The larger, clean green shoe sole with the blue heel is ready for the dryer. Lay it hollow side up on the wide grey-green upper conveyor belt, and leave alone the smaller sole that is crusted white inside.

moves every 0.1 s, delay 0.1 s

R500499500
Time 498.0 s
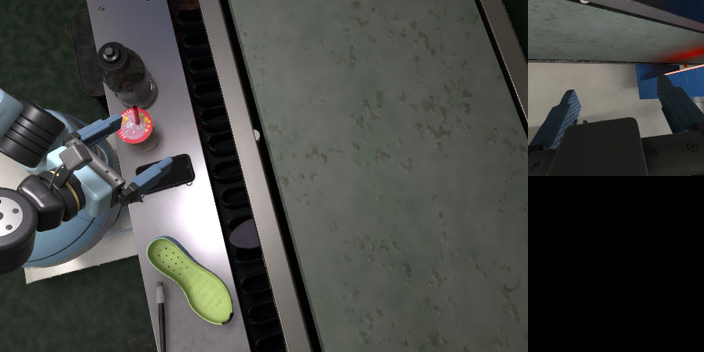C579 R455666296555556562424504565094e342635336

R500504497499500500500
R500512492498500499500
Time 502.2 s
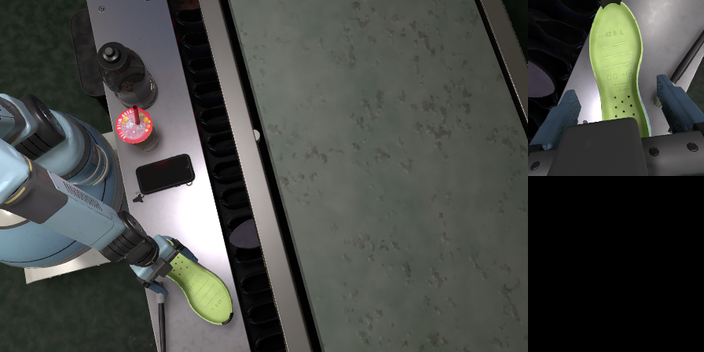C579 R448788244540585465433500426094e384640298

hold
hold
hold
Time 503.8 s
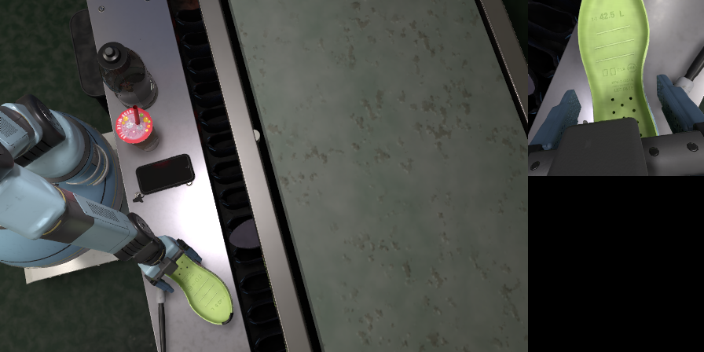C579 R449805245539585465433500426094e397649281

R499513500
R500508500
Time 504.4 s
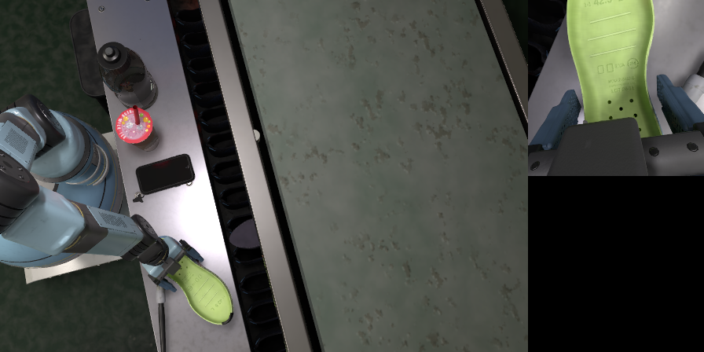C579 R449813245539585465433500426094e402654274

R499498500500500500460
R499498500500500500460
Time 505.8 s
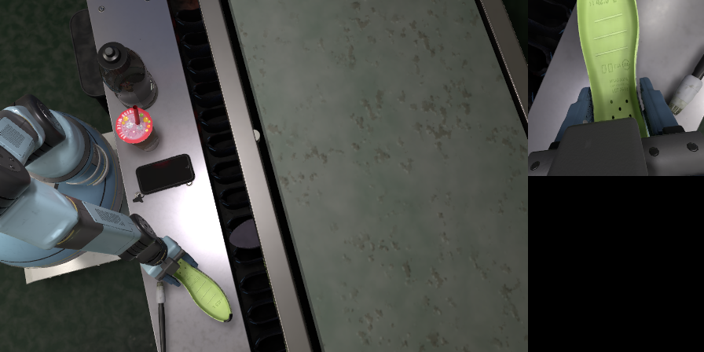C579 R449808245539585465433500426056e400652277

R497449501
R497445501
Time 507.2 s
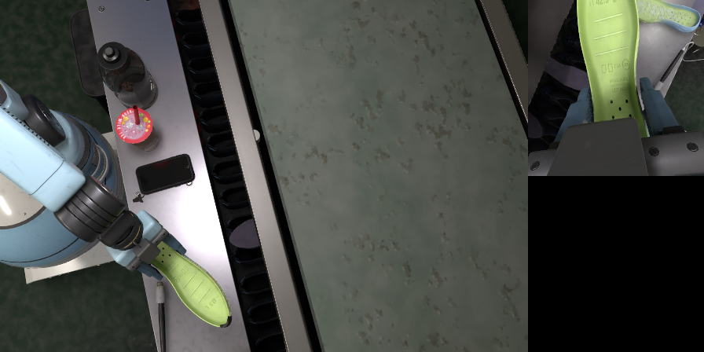C579 R455729252539585465433500426056e355634339

R536461515
R539466517
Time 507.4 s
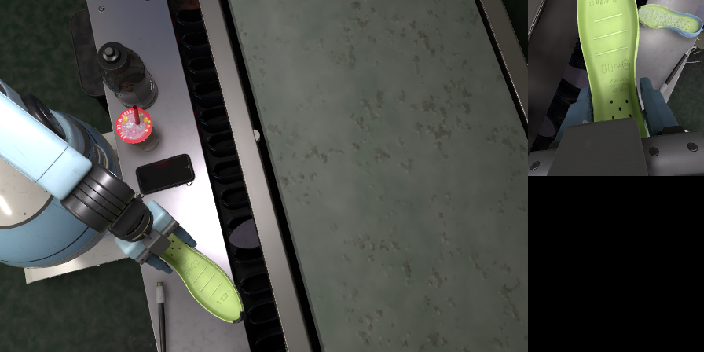C579 R462720256539585465433500426056e355634340

R544472518
R546476519
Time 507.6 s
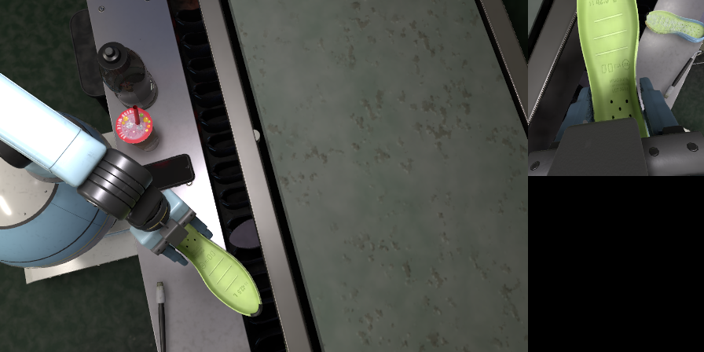C579 R471714259539585465433500426056e357634338

R548482520
R549486520
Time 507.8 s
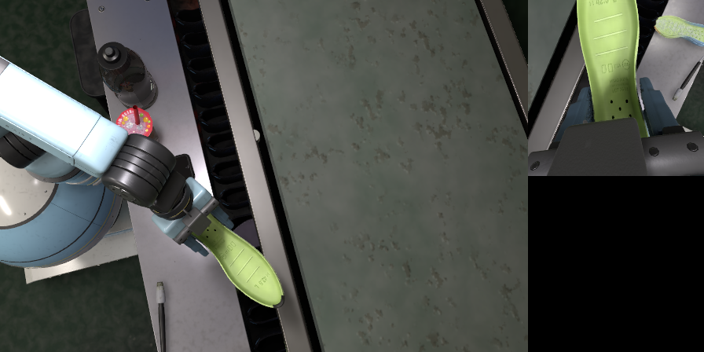C579 R481709264539585465433500426056e360634334

R550490520
R550493520
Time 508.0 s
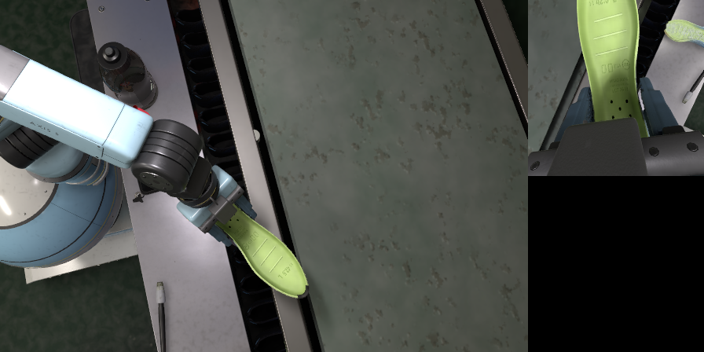C579 R492707268539585465433500426056e366634329

R550496520
R550499520
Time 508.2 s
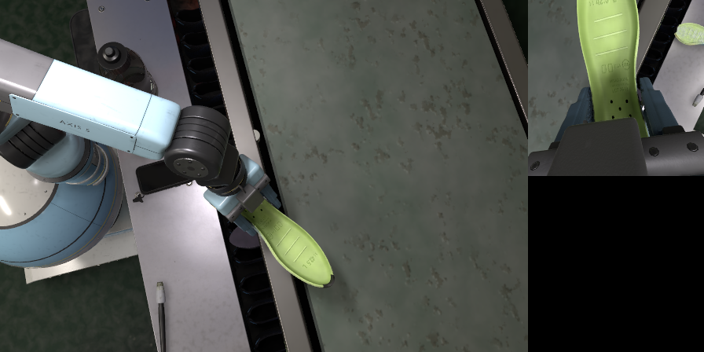C579 R503706272539585465433500426056e372634322

R550502521
R550504521
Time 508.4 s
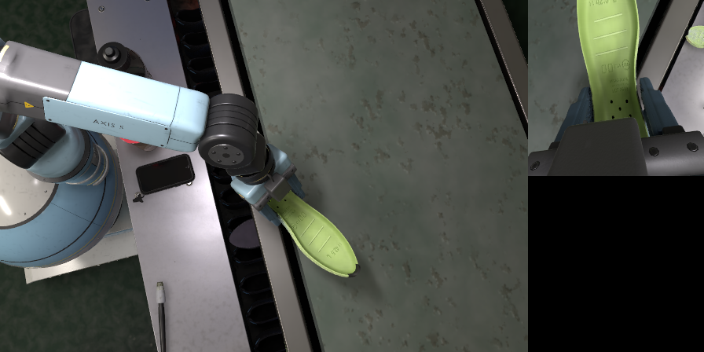C579 R513706277539585465433500426056e380636316

R549506521
R547508521
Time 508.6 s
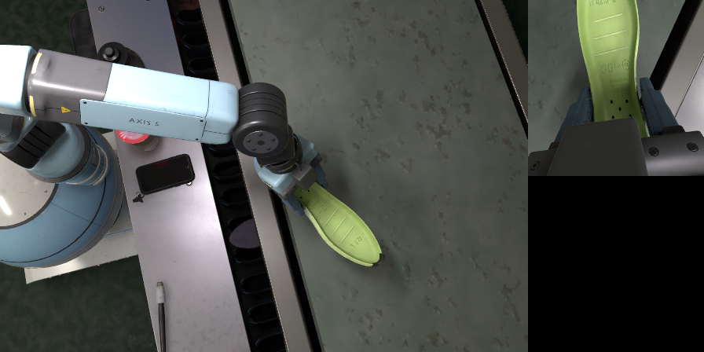C579 R524708281539585465433500426056e390638311

R543510519
R536509516e536515490
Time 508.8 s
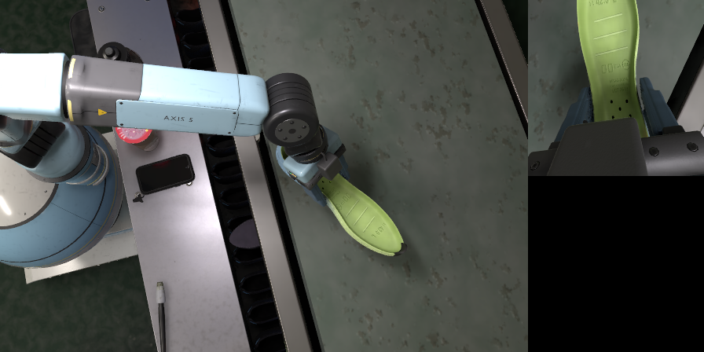C579 R535710286539585465433500426056e399642308

R526506512
R516504508
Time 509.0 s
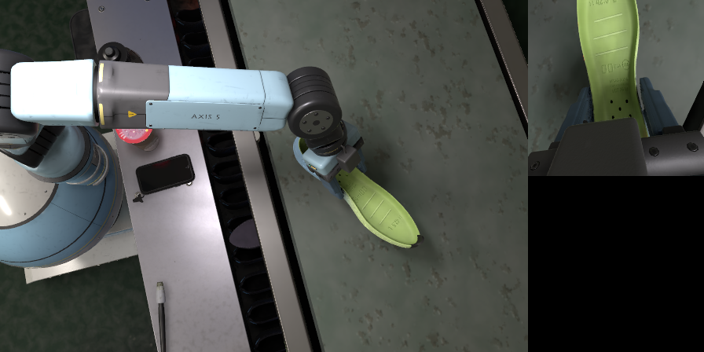C579 R542712289539585465433500426056e408645306

R507501504
hold
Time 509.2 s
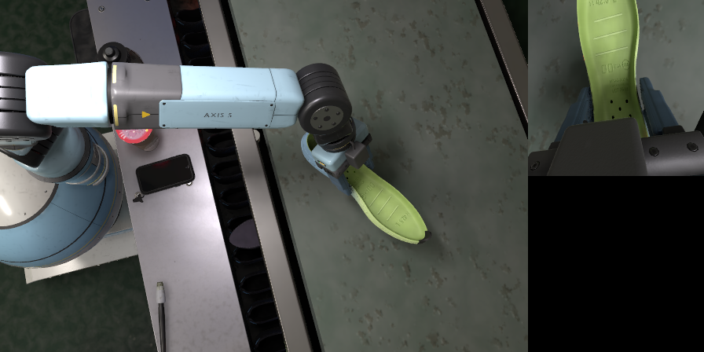C579 R545713291539585465433500426056e411647306

hold
hold
R499503500
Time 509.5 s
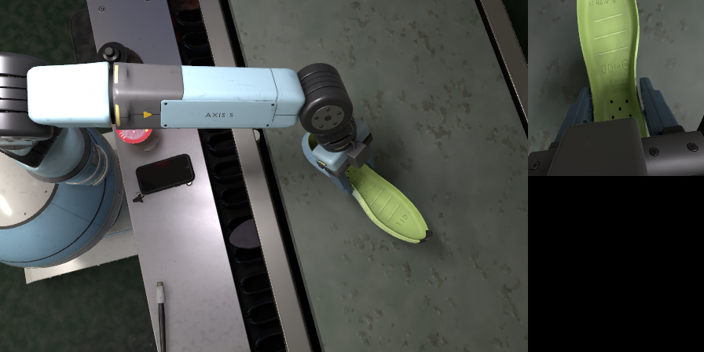C579 R545713291539585465433500426056e412647306

R499509500
R500516500
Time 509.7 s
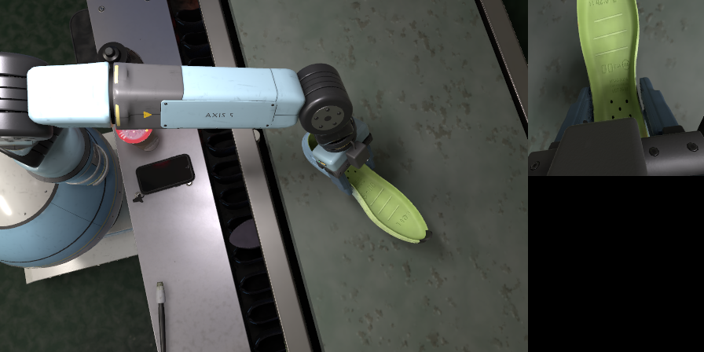C579 R545714291539585465433500426056e412647306

R499518499
R499516499
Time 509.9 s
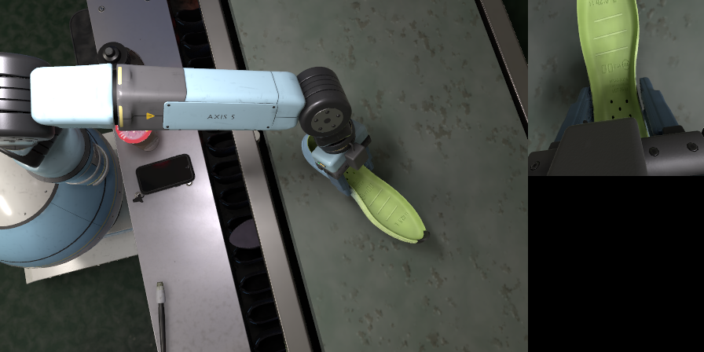C579 R545718291539585465433500426056e413648305

R498512500
R499509501
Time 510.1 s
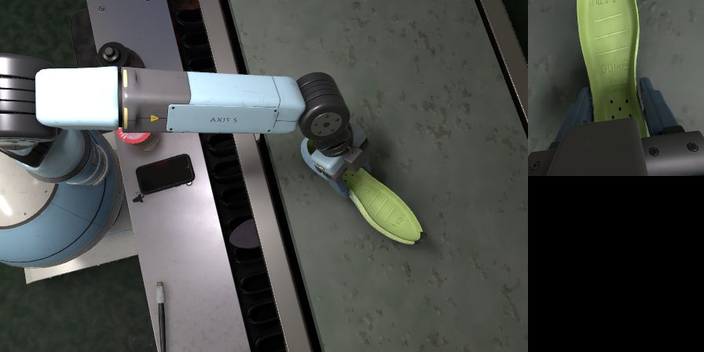C579 R545722290539585465433500426056e413648305

R499505500
hold
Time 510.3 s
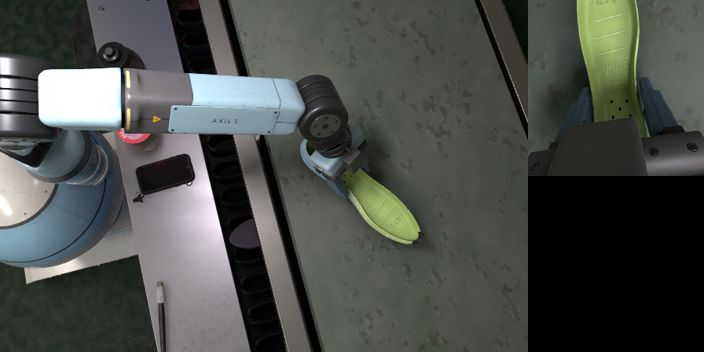C579 R545724291539585465433500426056e414648305

R500501500
hold
hold
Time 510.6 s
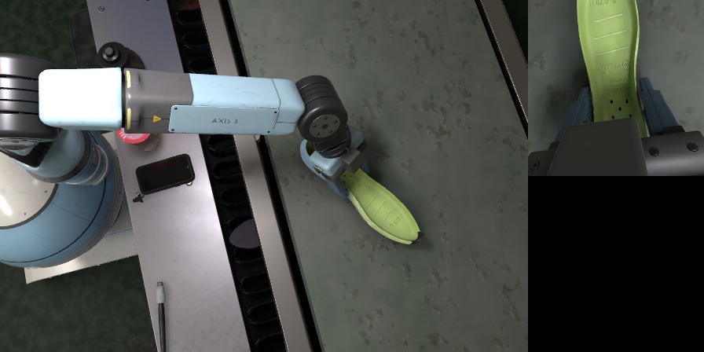C579 R545725291540585464433500426056e414648305

R500501499500500500538
hold
hold
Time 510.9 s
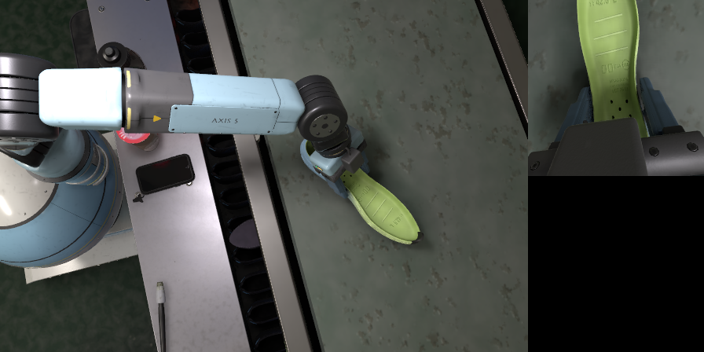C579 R545725291540585464433500426057e414648306

R499499500
hold
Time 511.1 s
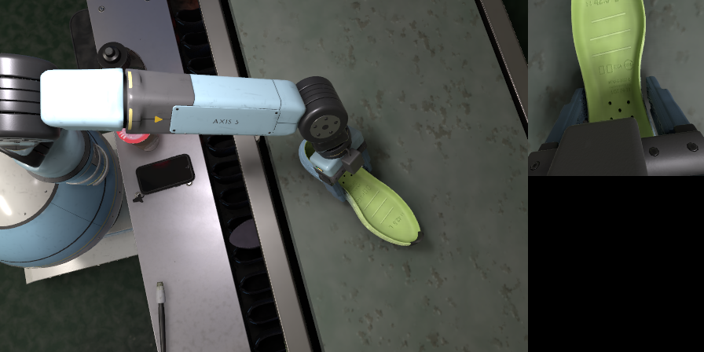C579 R545725290540585464433500426075e414648305

hold
hold
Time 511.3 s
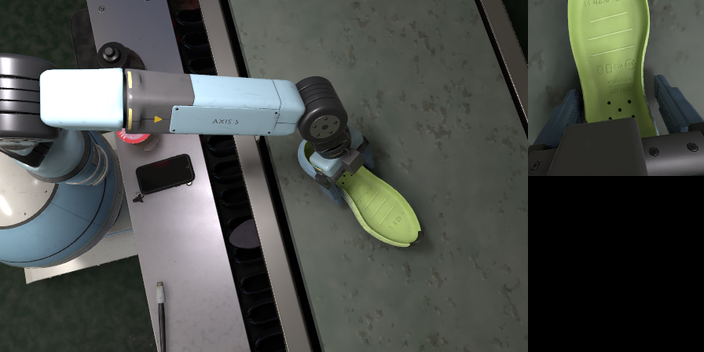C579 R545725291540585464433500426093e414648305

hold
R498494501
R497487502
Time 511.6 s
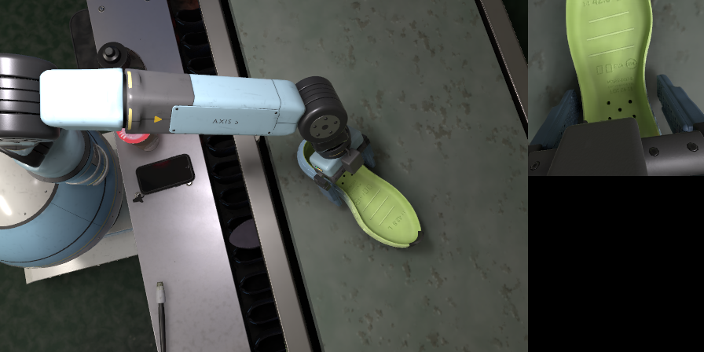C579 R545725291540585464433500426094e414648305

R493475505
R489463507
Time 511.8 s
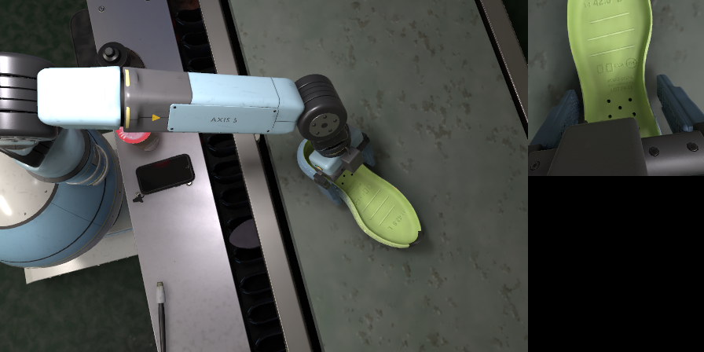C579 R545723291540585464433500426094e413648306

R484454509499500499500e478489508
R480451510497500497500e471487511
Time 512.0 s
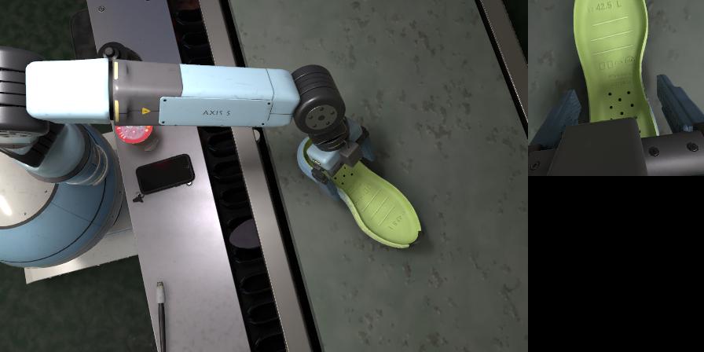C579 R542716293540585464433500426094e410646308

R475454511496500496500
R471459511496500495500
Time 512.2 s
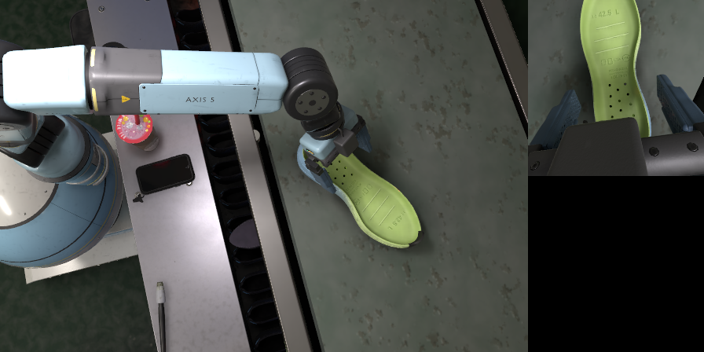C579 R538706295541583463433500426094e404643310

R472468509497500496500
R477479507
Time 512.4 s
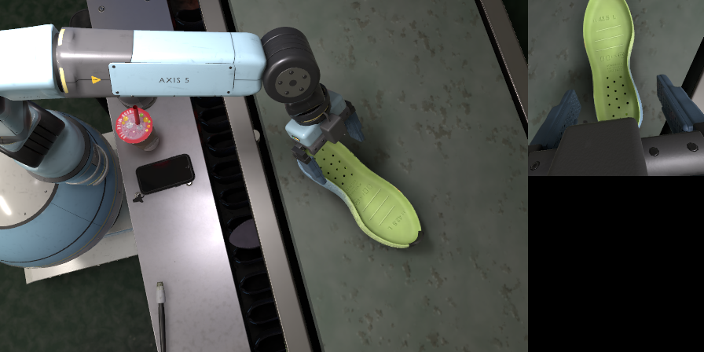C579 R533697297544580460433500426094e396640314

R487489503499500500500
R494495501
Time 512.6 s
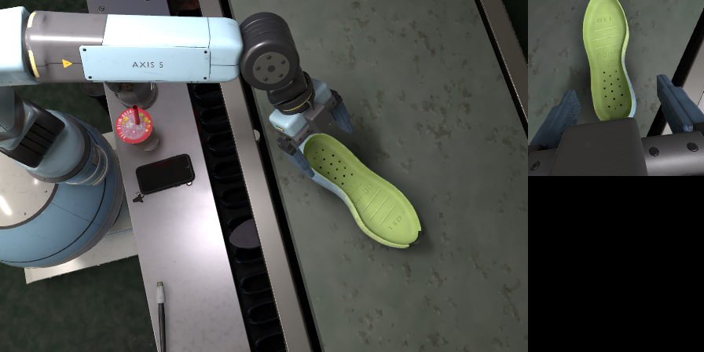C579 R527692299546579459433500425094e390638317

hold
hold
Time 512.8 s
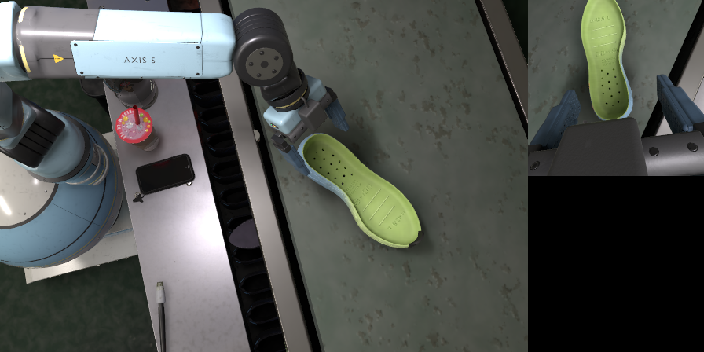C579 R526691299546579459433500425094e388637318

hold
hold
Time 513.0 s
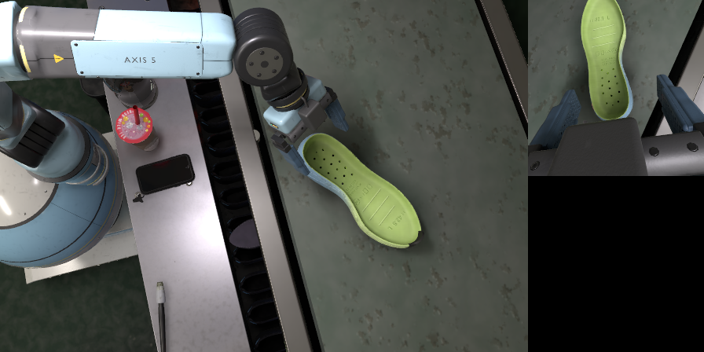C579 R526691299546579459433500426094e388637318

hold
hold
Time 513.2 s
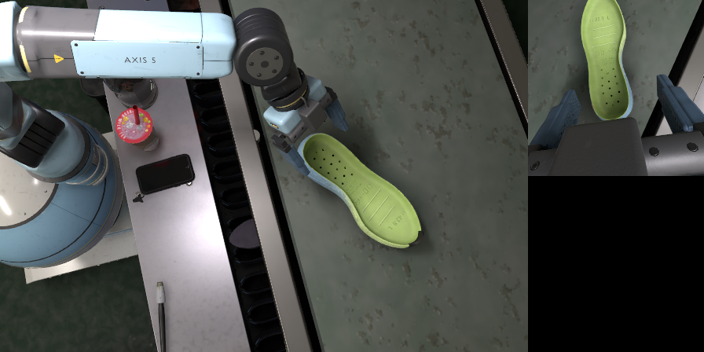C579 R526691299546579459433500426094e388637318

hold
hold
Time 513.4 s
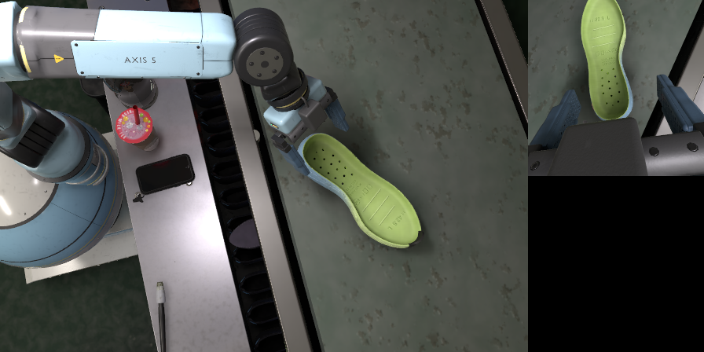C579 R526691299546579459433500426094e388637318

hold
hold
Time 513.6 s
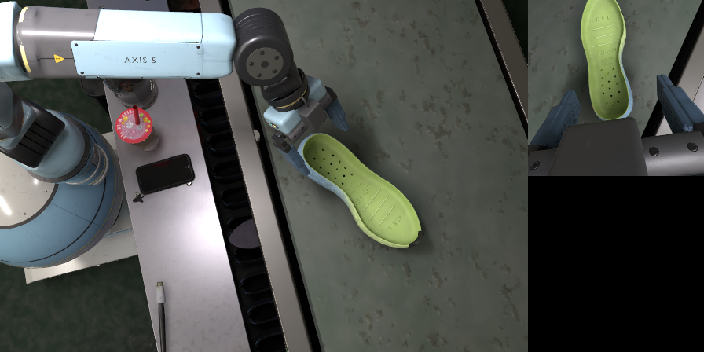C579 R526691299546579459433500426094e388637318

done
